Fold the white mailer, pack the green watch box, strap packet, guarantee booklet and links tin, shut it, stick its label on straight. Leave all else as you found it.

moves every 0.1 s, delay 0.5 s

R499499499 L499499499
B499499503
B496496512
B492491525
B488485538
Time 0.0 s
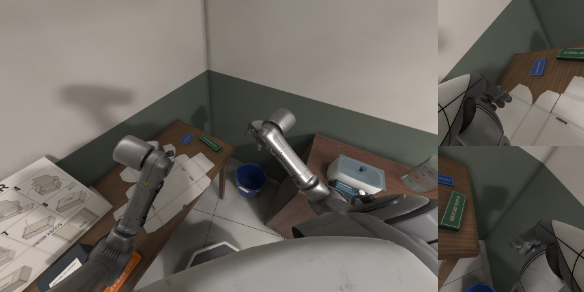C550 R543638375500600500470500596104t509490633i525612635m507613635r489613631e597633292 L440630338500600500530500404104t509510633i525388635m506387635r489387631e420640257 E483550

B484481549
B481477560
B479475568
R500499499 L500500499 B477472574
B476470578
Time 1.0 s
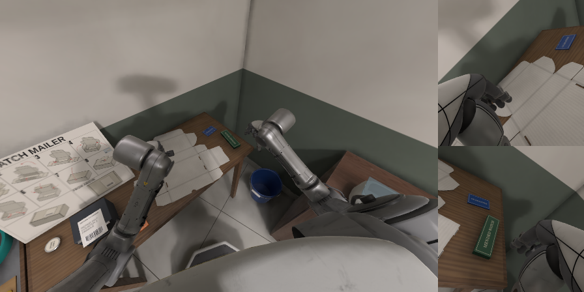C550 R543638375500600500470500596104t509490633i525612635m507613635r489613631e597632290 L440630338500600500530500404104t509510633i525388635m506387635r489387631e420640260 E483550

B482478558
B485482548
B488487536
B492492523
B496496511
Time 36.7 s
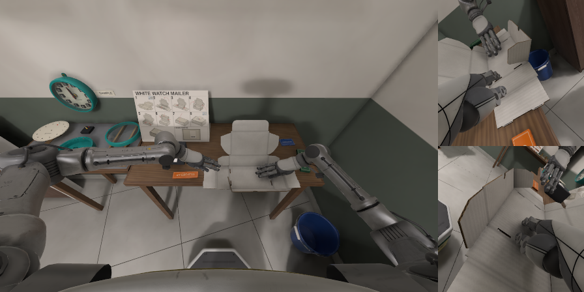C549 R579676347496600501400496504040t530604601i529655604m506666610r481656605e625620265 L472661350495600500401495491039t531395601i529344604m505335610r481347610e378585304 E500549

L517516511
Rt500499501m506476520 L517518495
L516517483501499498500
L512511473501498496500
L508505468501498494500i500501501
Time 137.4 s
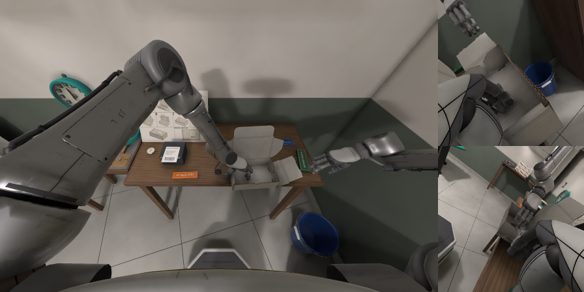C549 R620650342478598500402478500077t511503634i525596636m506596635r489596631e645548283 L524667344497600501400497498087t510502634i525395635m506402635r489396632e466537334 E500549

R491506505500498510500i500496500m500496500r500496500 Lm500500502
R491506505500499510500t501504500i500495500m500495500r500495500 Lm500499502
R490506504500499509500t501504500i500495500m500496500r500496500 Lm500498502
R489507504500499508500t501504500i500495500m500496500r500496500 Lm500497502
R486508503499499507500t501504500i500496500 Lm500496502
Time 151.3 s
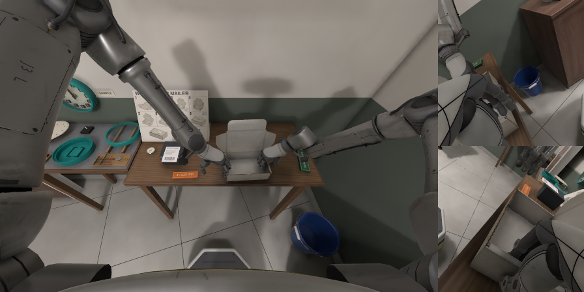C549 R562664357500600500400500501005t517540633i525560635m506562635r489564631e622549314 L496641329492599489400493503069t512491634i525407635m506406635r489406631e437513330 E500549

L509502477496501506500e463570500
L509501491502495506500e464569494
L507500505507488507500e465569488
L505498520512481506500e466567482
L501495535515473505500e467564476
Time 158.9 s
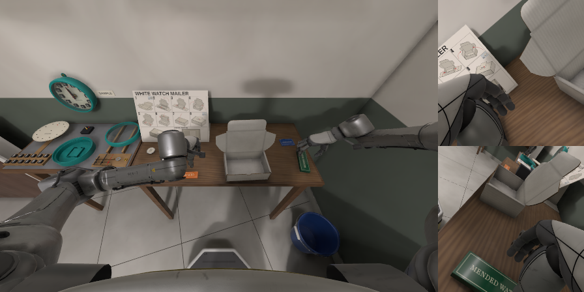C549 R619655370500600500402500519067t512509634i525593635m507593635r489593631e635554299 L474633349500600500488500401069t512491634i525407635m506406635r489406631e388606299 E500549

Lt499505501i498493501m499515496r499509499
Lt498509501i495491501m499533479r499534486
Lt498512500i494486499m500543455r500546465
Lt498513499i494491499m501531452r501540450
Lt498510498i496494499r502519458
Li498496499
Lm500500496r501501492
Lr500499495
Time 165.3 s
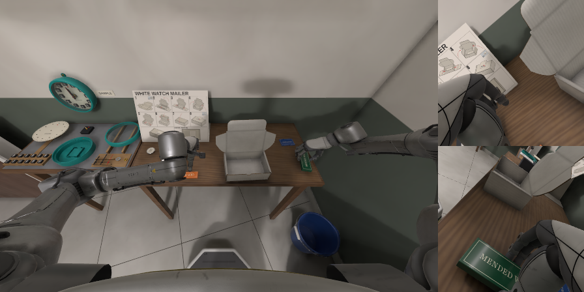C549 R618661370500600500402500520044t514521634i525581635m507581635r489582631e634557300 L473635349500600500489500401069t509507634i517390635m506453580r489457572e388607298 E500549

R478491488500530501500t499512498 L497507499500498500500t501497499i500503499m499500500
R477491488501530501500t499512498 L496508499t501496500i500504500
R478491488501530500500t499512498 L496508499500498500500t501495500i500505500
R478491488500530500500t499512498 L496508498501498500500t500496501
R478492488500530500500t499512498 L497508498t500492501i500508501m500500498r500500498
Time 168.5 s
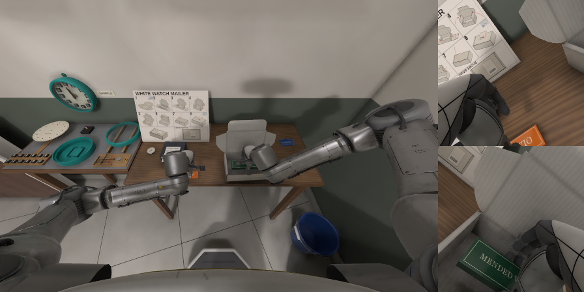C549 R535657357500600500495500600044t514521634i525581635m507581635r489582631e613562320 L468655349500600500503500400028t515480622i517419623m507453580r489457571e387615288 E500549

R500507499t498512498
R500519499t498512498
R500525499500501500500t498512498e493519501
R500521499t498511498e494515501
R500512499t499505500i500497500m500498500r500499500e496508501
R500505499t500499500i500501500m500501500r500501500e498505500
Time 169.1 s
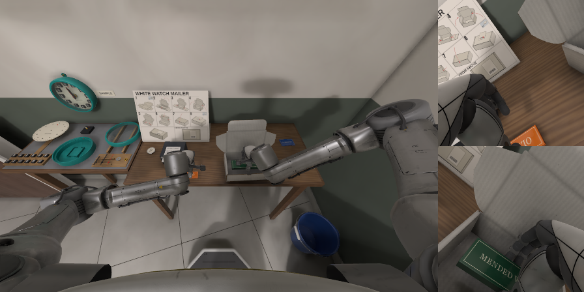C549 R535657357500600500495500600044t514521634i525581635m507581635r489582631e613562320 L468655349500600500503500400028t515480622i517419623m507453580r489457571e388616288 E500549

L500499499
Ri500501500m500501500
Rt500499500i500501500m500501500r500502500
Rt500501500r500501500
Rt500497500i500504500m500504500r500504500
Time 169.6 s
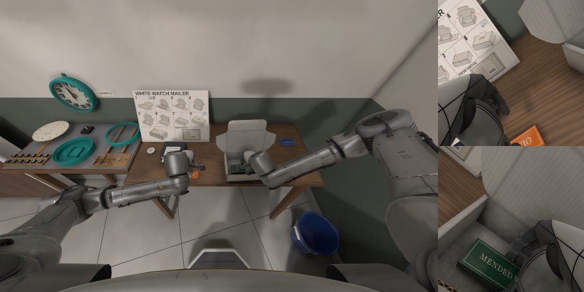C549 R535667357500600500496500600045t514520634i525581635m507581636r489582631e611569320 L468655348500600500503500400028t515480622i517419623m507453580r489457571e388616288 E500549

Ri500503500m500503500r500502500
Rr500502500
Rt500499500i500499500m500499500r500499500
R500497499t500497500i500502500m500502500r500503500
R500495499t500500499i499500500m500499500r499500500
R500488498t500497500i500503500m500503500r500503500
R501479498r500502500
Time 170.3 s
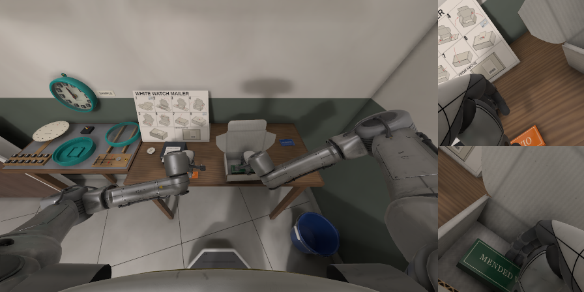C549 R535667357500600500496500600052t513517634i525585635m507586636r489586631e611570320 L468655349500600500503500400028t515480622i517419623m507453580r489457571e388616288 E500549

R506469498e508476499
R513463498500499500500i500501500e514468495
R523463498500498500500
R534469498500497500500
R546477498500496500500e536472470 Le501500501
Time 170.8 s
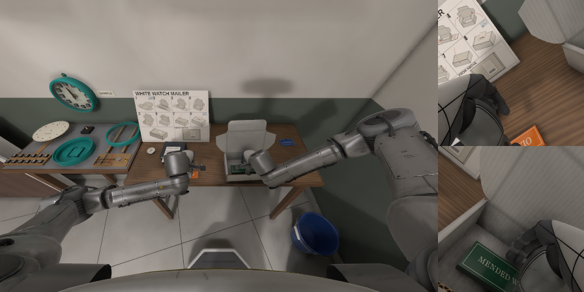C549 R535662357500600500496500600057t513514634i525587635m507588636r489588631e612567320 L468655349500600500503500400028t515480622i517419623m507453580r489457571e388616288 E500549

R554486498500495500500e538474463
R558491498500495500500
R560493499500495500500
R561494499499495500500
R561495499499495500500e523482460
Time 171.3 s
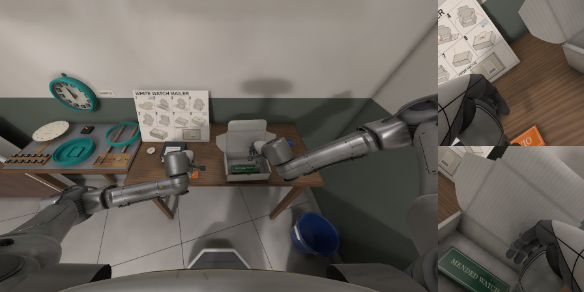C549 R549646356500600500492500600059t512513634i525588635m507588636r489589631e626551310 L468655349500600500503500400028t515480622i517419623m507453580r489457571e388616288 E500549

R557495498500496500500e518484464
R551494499500497500500e514487469
R539496499500497499500e508491480
R525497499
R512498499
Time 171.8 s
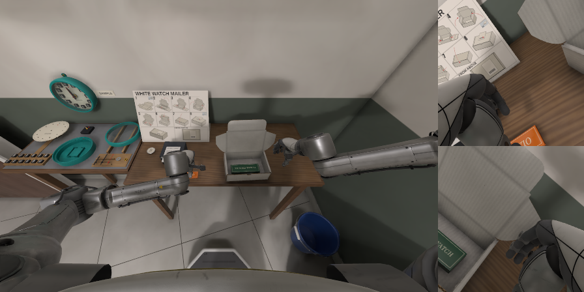C549 R580643356500600500482500598059t512513634i525588635m507588636r489589631e643541288 L468655349500600500503500400028t515480622i517419623m507453580r489457571e387616288 E500549

R504498499500500500500
hold
hold
hold
hold
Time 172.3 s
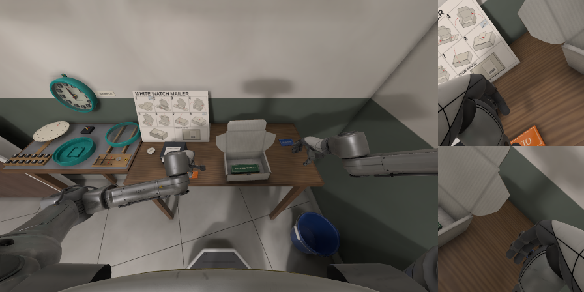C549 R598641356500600500478500598059t512513634i525588635m507588636r489589631e647537278 L468655349500600500503500400028t515480622i517419623m507453580r489457571e387616288 E500549

R498499499
hold
R498499499
hold
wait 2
Rt500499500i500502500m499499499
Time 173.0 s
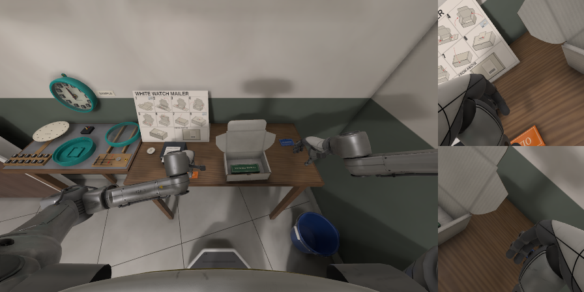C549 R598641356500600500478500598059t512513634i525588635m507588636r489589631e647536277 L468655349500600500503500400028t515480622i517419623m507453580r489457571e387616288 E500549

Rt499494501i498508501m499485493r499492498
Rt498485501i495517501m498471478r499474487
Rt497480499i494517500m500464459r500457462
Rt497483498i493515498m501473458r501463448
Rm502488468r502481459
hold
Rm500499494r501499493
Rm500500498r500501495
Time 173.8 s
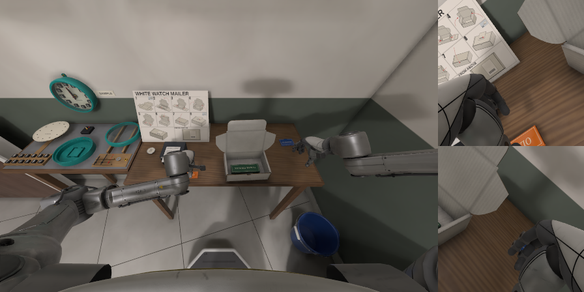C549 R598641356500600500478500598064t511503635i522601637m505566621r488571624e647536277 L468655349500600500503500400028t515480622i517419623m507453580r489457571e387616288 E500549

L499507499
L499520499501500499500
Rr500500499 L498528498502501500500
L498528498502501500500
L499523498e501506493
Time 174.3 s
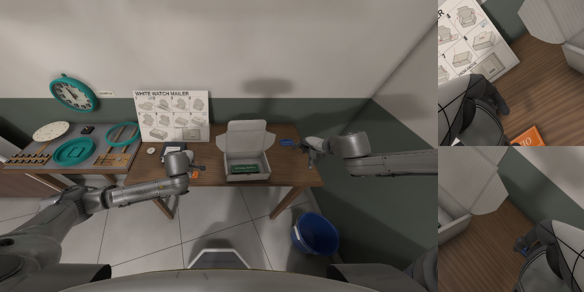C549 R598641356500600500478500598072t509490633i516610635m507547581r490542575e647536277 L468655349500600500503500400028t515480622i517419623m507453580r489457571e387616288 E500549

L499518499e501504496
L499511499e500502498
L499506499
hold
hold
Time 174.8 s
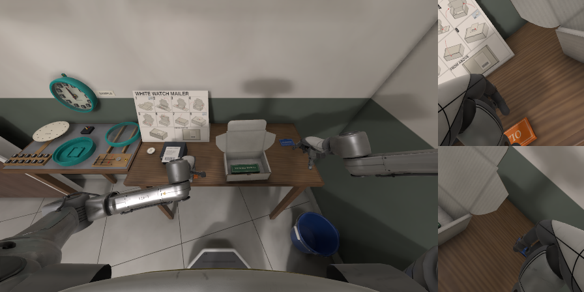C549 R598641356500600500478500598073t509490633i516610635m507547581r489543572e647536277 L468666349500600502502502400028t515480622i517419623m507453580r489457571e388619284 E500549

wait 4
L498499499
hold
hold
hold
Lt500497500i500503500
Lt501495500i501505500
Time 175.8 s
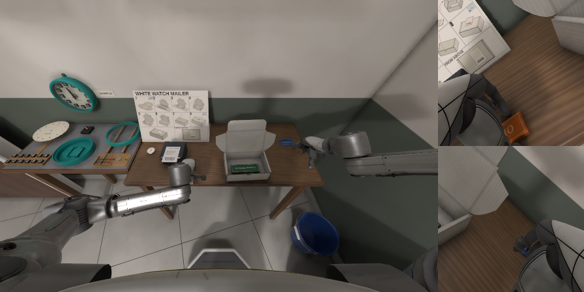C549 R598641356500600500478500598073t509490633i516610635m507547581r489543572e647536277 L468670349500600502502502400028t515480622i517419623m507453580r489457571e388620283 E500549

hold
Lt501496500i501505500
Lt500496500i500504500
Lt501496500i500504500
Lt501496500i500504500
L499500499t500499500i500501500
L499501499t500496499i501504499m500500498r500500499
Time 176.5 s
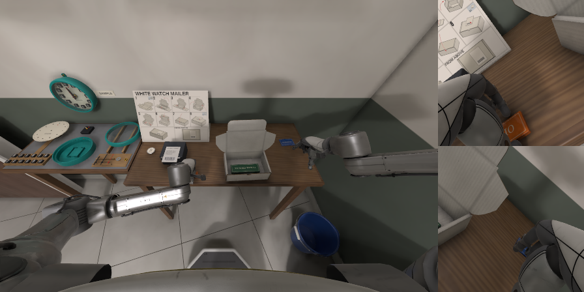C549 R598641356500600500478500598073t509490633i516610635m507547581r489543572e647536277 L467670349500600502502502400022t515476622i517423623m507453580r489457571e388620283 E500549

Lt500496499m500500497r500500497
L500502499t501495499i501505499m500500496
Lt500495499m500500497r500500497
L499501499t500495499m500500497r500499497
Lt500495499
hold
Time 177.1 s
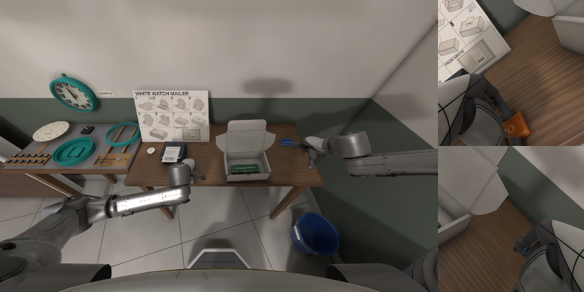C549 R598641356500600500478500598073t509490633i516610635m507547581r489543572e647536277 L467670349500600502502502400017t516473622i518427623m507453578r489456570e388620283 E500549

hold
hold
L499500499
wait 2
R502502511500501500500t500503501i500499500 L500497499
R504505524500502500500t501504501 L500493499
R505507531500502500500 L499488500
R505507531501502500500t500506502i500498501m500500498r500500498 L499482500t500494499i500506498m500500499r500500499
R506506529501503499500t500501500i500503499m500500499r499500500 L499473499t501493499i501507498m500500498r500500498
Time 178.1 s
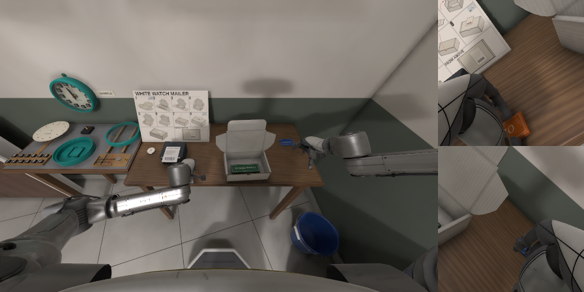C549 R598641356500600500478500598073t509490633i516610635m507547581r489543572e647536277 L467670349500600502503502400017t516473622i518427623m507453575r489456566e388620283 E500549

R506506528501503499500t501503500i500501499r500500501 L500466498e497489512
R506506529500503500500t500501499i500499499m500500501r500500501 L501461499t501491498i502509497m500499497r500499498e498487516
R506507530500503500500t501504499i500497499 L504459500t501490497i501510496r500499498e503488519
R506507530i500496500 L513463502t501489497i501511496m500499497r500499498e512492523
R505507530501502499500t501503500i500495500 L523470503499499500500e523496526
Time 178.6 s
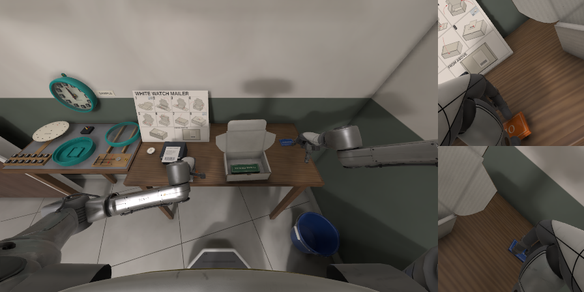C549 R600644369500600500481500598065t509495635i516605637m507547580r489543571e643540286 L467665348500600502502502400016t516472622i518427624m507453574r489455566e387619284 E500549

R505507529501503499500t501505500i500494500 L537480504t501489497m500500498r500499498e537502529
R506507529501503499500t501505500 L548488505499499500500e549506530
R506507529501503500500i500495499 L557496506499499500500e557507529
R506506529501503500500t501504500i500495498 L562500507499499500500e561505526
R505506526t501505498i500495497 L563503506e562503522
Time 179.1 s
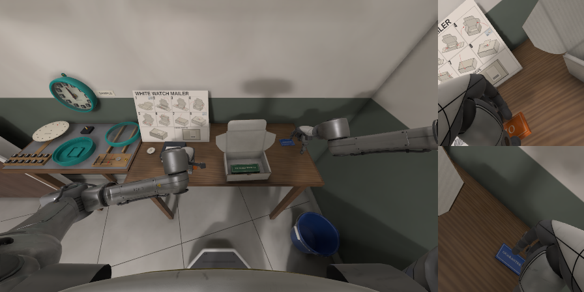C549 R604649385500600499485501599059t510499634i516602635m507547580r489543572e636543298 L471646349500600502503502400016t516472622i517427624m507452570r489454562e391614294 E500549

R503504523501502499500 L563503505e561501517
R502502516t501503499i500498499 L563503504e560497515
R501500509t500505501i500494499m500500498r500500499 L563504505e555484519
R500499503t500501500i500499500m500499500r500500499 L561508505e552482516
Rt500505499i500497500m500500499 L556513505e550488507
